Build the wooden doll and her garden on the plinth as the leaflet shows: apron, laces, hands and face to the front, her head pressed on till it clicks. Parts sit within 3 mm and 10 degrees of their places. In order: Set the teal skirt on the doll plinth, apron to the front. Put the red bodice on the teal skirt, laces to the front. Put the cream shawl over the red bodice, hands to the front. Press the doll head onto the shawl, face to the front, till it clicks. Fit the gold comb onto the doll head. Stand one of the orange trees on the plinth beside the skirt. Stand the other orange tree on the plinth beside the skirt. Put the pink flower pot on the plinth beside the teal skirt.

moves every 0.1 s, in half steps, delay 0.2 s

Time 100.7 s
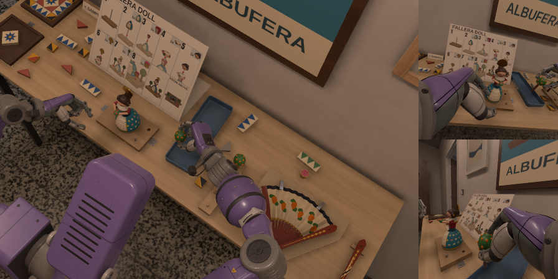C563 R494811415441572535499456590024t515515624i515564625m507545565r490542557e543758313 L424808420566571475465500406018t516476624i515430625m507457574r490460566e333780353

R412508564500474500500e423526577
R422514557500478500500e430538567
R439518545500482500500e444546552
R462528528500490500500e471550532
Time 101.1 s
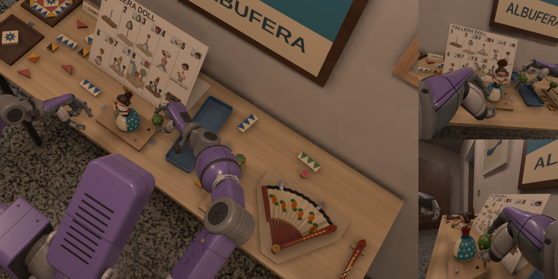C563 R475813428435573523482456588024t515515624i515564625m507545565r490542557e525760331 L424808420566571475465500406018t516476624i515430625m507457574r490460566e333780353

R483532512e497542512
R495522503
hold
hold
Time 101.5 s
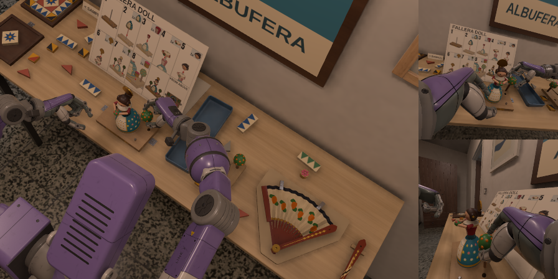C563 R470818432434573520478457587024t515515624i515564625m507545565r490542557e521769335 L424808420567570475465500406018t516476624i515430625m507457574r490460566e333780353

R500502500495500497500
R500504500489500493500
R500506500e488492505
R500508500497500497500e501508502
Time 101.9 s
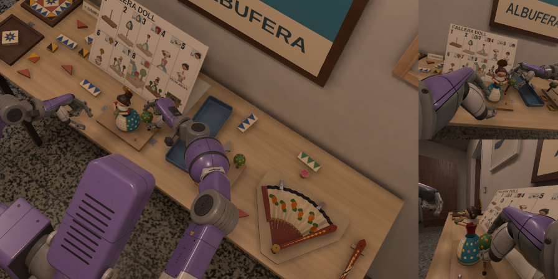C563 R470819432436575517477460589024t515515624i515564625m507545565r490542557e519767336 L424808420567570475465500406018t516476624i515430625m507457574r490460566e333780353

R502512500498500500500e506516501
R500518498e508518500
R500516500
R500512500
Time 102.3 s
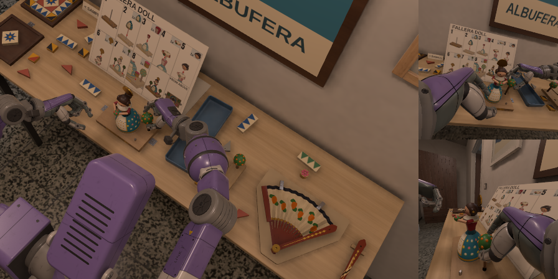C563 R470821432437576516476462589024t515515624i515564625m507545565r490542557e520769336 L424808420567570475465500406018t516476624i515430625m507457574r490460566e333779353

R500508500
R500506500e504510499
Re506512500
hold
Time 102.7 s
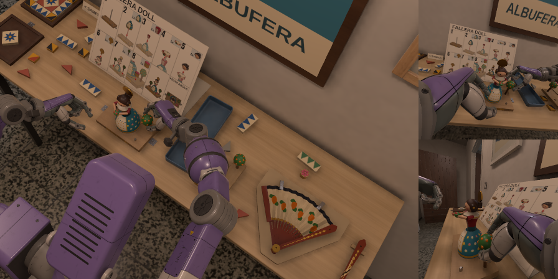C563 R470823432437576516476462589024t515515624i515564625m507545565r490542557e521771336 L424808420567570475465500406018t516476624i515430625m507457574r490460566e333779353

hold
hold
R500506500t502509499
R500510500
R500512500
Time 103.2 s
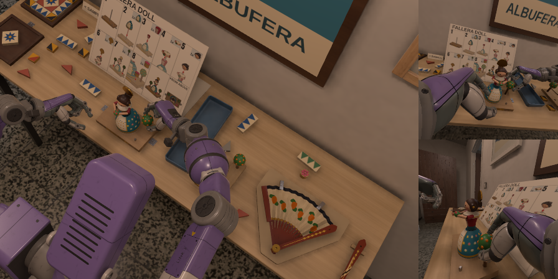C563 R470824432437576516476462589024t515515624i515564625m507545565r490542557e521772336 L424808420567570475465500406018t516476624i515430625m507457574r490460566e333780353

R500512500e504516501
hold
hold
hold
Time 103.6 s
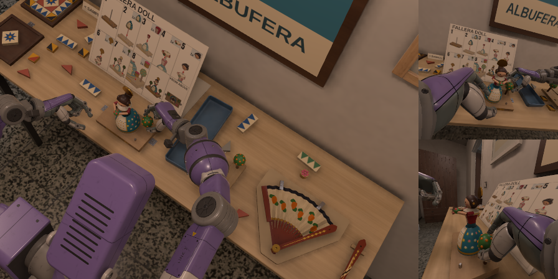C563 R470826432437576516476462589024t516515624i515564625m507545565r490542557e522775336 L424808420567570475465500406018t516476624i515430625m507457574r490460566e333780353

Rt500507500i501494499
Rt500502500i500498500
Rt500499500i500501500
Rt500499500
Rt500498500i500502500
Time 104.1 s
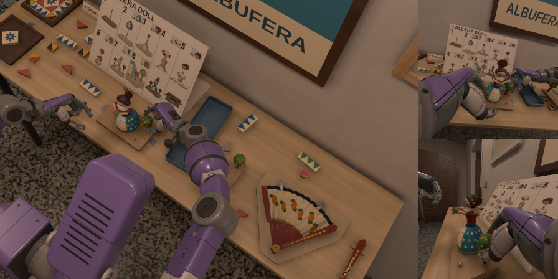C563 R470826432437576516476462589026t516514625i515565626m507545565r490542557e522775336 L424808420567570475465500406018t516476624i515430625m507457574r490460566e333780353

Rt500498500i500502500
Rt500495500i500507500m500500501r500499501
Rt500493500i500514500m500501503r500499505
Rt500496500m500499507r500499505
Rt499501500m500499507r500499506
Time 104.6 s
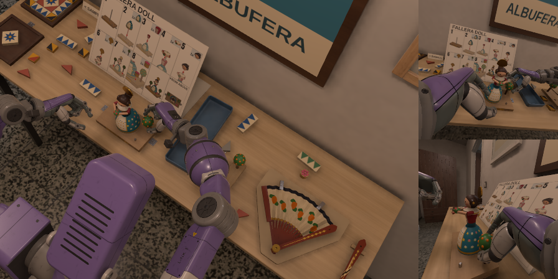C563 R470826432437576516476462589032t516510625i515571626m507545565r490542558e522775336 L424808420567570475465500406018t516476624i515430625m507457574r490460566e333780353

Rt499504500r500499504
Rt500504500m499500503
Rt500503500r500500502
Rr500500501
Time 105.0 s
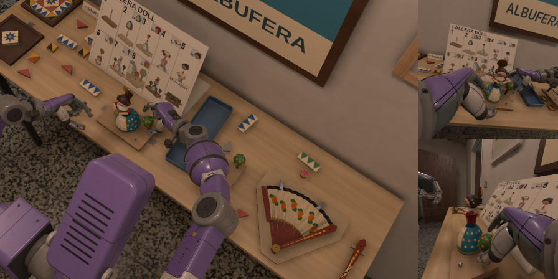C563 R470826432437576516476462589037t515510625i515581626m507544573r490540565e522775336 L424808420567570475465500406018t516476624i515430625m507457574r490460566e333780353

hold
hold
hold
R516482496 L530488495504498501500t500502500i500498500
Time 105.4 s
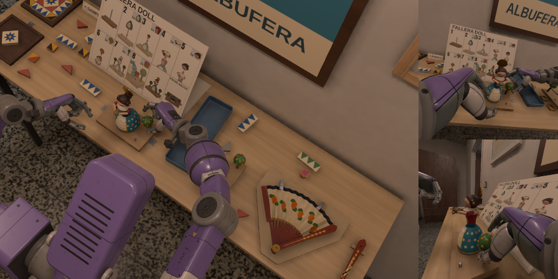C563 R470826432437576516476462589035t515512625i515581626m506544574r490540566e522775336 L424808420567570475465500406018t516476624i515430625m507457574r490460566e333780353

R531464491e513464489 L565474489506498500500t500508500i500492500
R542454488 L590464486509498498500t500513500i500487500
R542458482500502500500 L597460485511498497500t500516500i500484500
R548460465497512503500 L601458482511498497500t500514500i500487500
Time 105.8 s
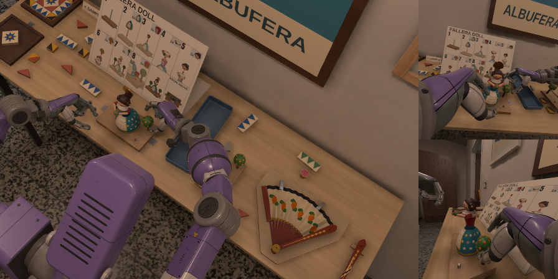C563 R474821430437576516476462589035t515512625i515581626m506544574r490540566e524769334 L433805418567571478466503406025t515481624i515425625m507457574r490460566e336779359

R557460444495522505500 L603458483511498497500
R564462427493530504500 L603464483511496497500
R566462418493534504500 L606470479511496497500
R565464415492534506500 L606480479511496497500e581504580
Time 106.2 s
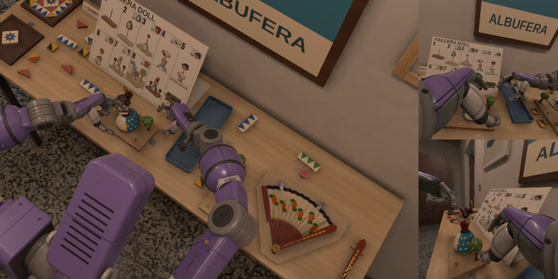C563 R485812422437575521488463592035t515512625i515581626m506544574r490540566e538759320 L455796415569571485467512406048t515497624i515410625m507457574r490460566e346781375

R563466415490532506500 L606490479513496497500e589504574
R565466413490532506500 L607500477513498497500
R565466415492532506500e533472393 L605514475513498497500
R565464415492534506500e530484390 L605524475513496497500
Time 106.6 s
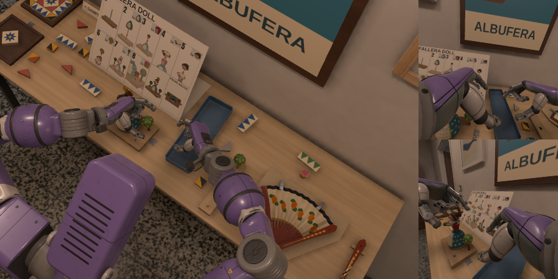C563 R500805403442574533514469594035t515512625i515581626m506544574r490540566e550751296 L478792410570571493470520407049t516498624i515410625m507457574r490460566e366783391

R565466415490534506500e524496388 L603534474513496497500
R565468415490534506500e520512388 L599544474513496499500
R564466417490534506500e516524388 L596548473513496499500
R565466415492534506500e511540391 L596552473511498499500
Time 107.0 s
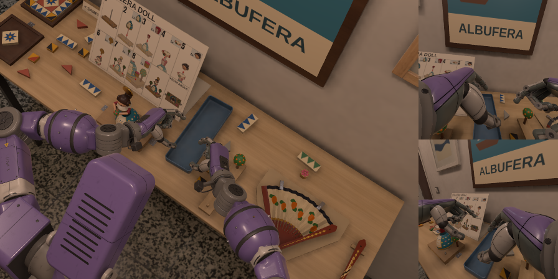C563 R514797385448573544539475589035t515512625i515581626m506544574r490540566e556752271 L501798405572570501472529409049t515498624i515410625m507457574r490460566e390787400

R567466416494534507500e508558395 L596552473511498499500
R567466416496534507500e503572406 L593552476511498497500
R566466418496534509500e495566412 L585552480511498499500
R566466418496534509500e488562423 L570548491506498500500
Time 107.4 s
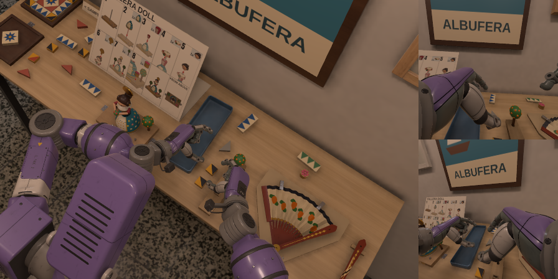C563 R528789367457573553562481576035t515512625i515581626m506544574r490540566e557764249 L522809399572569507474537411049t515498624i515410625m507457574r490460566e413796400

R566464418496534509500e484554432 L552540499
R569464416498534510500e479544437 L528524503
R566464418498534510500e476534447 Le505514495
R566464418498536510500e477528453
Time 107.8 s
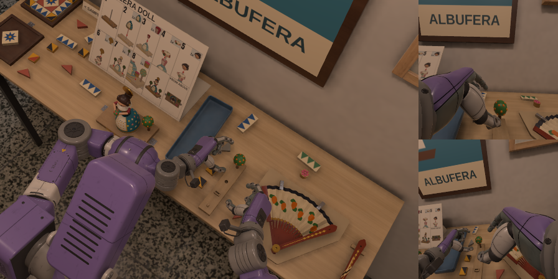C563 R542782349466571561580488558035t515512625i515581626m506544574r490540566e553775233 L536818397572568511475540412049t515498624i515410625m507457574r490460566e424800397

R566464420498534510500e476520463 L498500500
R570462419498536510500e478512466 Le498498501
R565464423496534507500
R553470435496528507500
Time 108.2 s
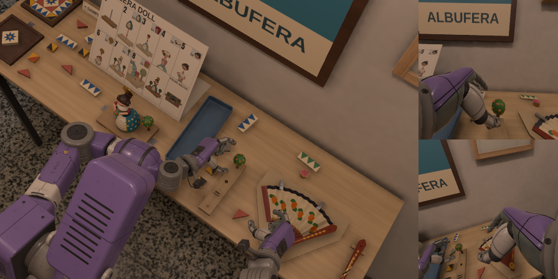C563 R557774331478570568593495536035t515512625i515581626m506544574r490540566e548781223 L536818398572568511475540412049t515498624i515410625m507457574r490460566e424802397

R541476453499520506500
R524488477499512504500
hold
hold
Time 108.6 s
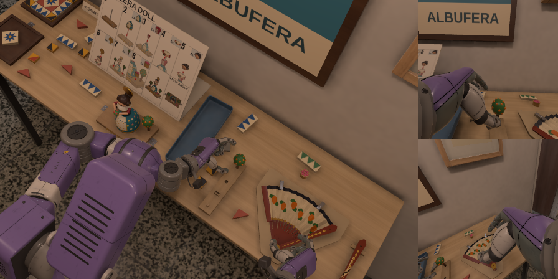C563 R567769318487571570598500518035t515512625i515581626m506544574r490540566e546782220 L536818398572568511475540412049t515498624i515410625m507457574r490460566e424802397

hold
R500500500
hold
L504504501t500494500i500506500
L512510503
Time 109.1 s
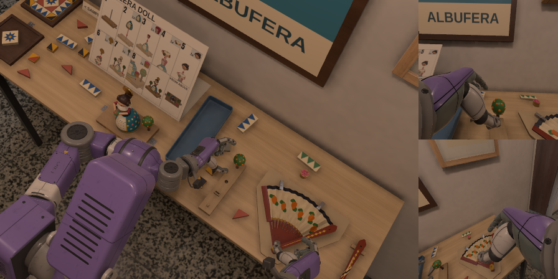C563 R568768318488571570599500517035t515512625i515581626m506544574r490540566e546781220 L536818398572568511475540412049t515498624i515410625m507457574r490460566e424802397

L518518502t500494500i500506500
L522520503t500495500i500505500
L522520503t500495500i500505500
L522520503t500495500i500505500
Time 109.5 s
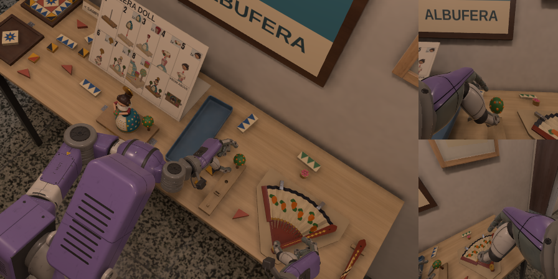C563 R568768318488571570599500517035t515512625i515581626m506544574r490540566e546781220 L539822398572568511475540412039t515491624i515417625m507457574r490460566e426803396

L520520503i500505500
L514514501t500496500i500505500
L510508502t500496500i500505500
L506506501t500496500i500505500
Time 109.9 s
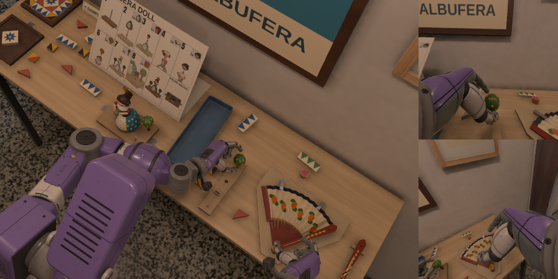C563 R568768318488571570599500517035t515512625i515581626m506544574r490540566e546781221 L543826399572568511475540412030t515485624i515424625m507457574r490460566e430806394

Lt500496500i500505500
Lt500496500i500505500
Lt500496500i500505500
Lt500498500i500502500
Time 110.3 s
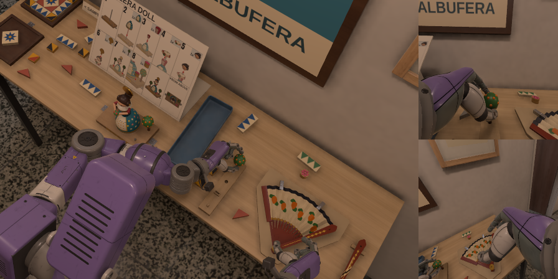C563 R567768318488571570599500517035t515512625i515581626m506544574r490540566e546781221 L544826399572568511475540412023t515481624i515430626m507457574r490460566e430806394

Lt500494499i501506498m500500498r500500498
Lm500500497r500500497
Lt500492499i500508499m500500497r500500497
Li500507499m500500497r500500497
Lm500500497r500500497
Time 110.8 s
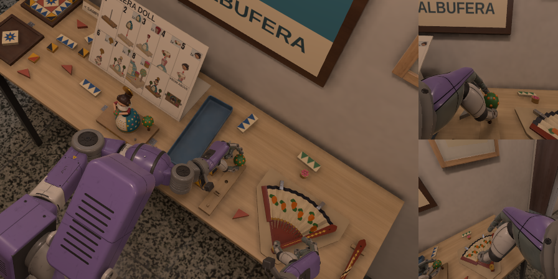C563 R568768318488571570599500517035t515512625i515581626m506544574r490540566e546781221 L544826399572568511475540412022t515481624i515430625m507457571r490460563e430806394

Lm500500497r500500497
hold
Lm500500497r500499498
hold
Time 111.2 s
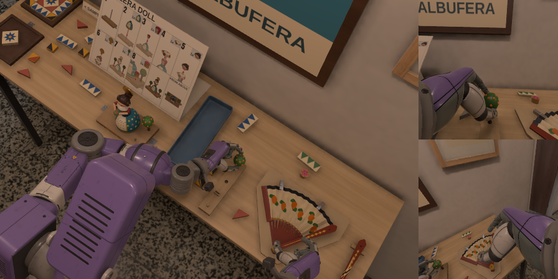C563 R568768318488571570599500517035t515512625i515581626m506544574r490540566e546781220 L544826399572568511475540412022t515480624i515431625m507457567r490460560e430806394

hold
L502480500m500499499r500499499e503482505
L500458500e500472508
L489450503e489472512
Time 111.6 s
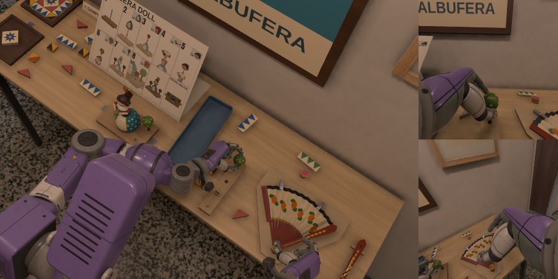C563 R568768318488571570599500517035t515512625i515581626m506544574r490540566e546781220 L544825399572568511475540412022t515480624i515431625m507456565r490459558e431805394

L471458507e476476515
L438468515500502500500e439482522
L412482521500504500500e407488524
L394488527500504500500e388490519
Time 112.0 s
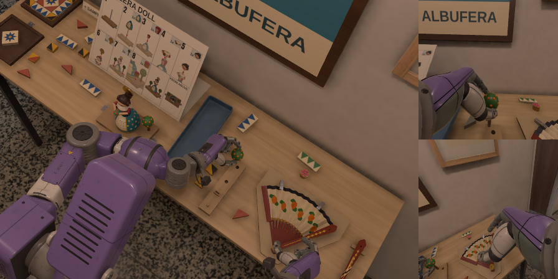C563 R568769318488571570599500517035t515512625i515581626m506544574r490540566e546781220 L537816401572568510475540412022t515480624i515431625m507456565r490458558e424800397

L392490526500504500500e382488511
L392490526500504500500e380484503
L392492526e380480493
L388490526500504500500e373476480
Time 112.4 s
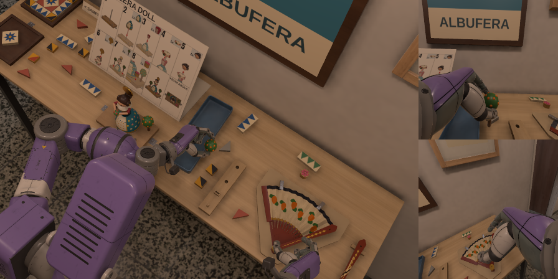C563 R568769318488571570599500517035t515512625i515581626m506544574r490540566e546782220 L514813406573568509473541413022t515480624i515431625m507456565r490458558e399797400

L389490522e378476469
L392490520500504500500e378470459
L390490520
L388490517498504500500
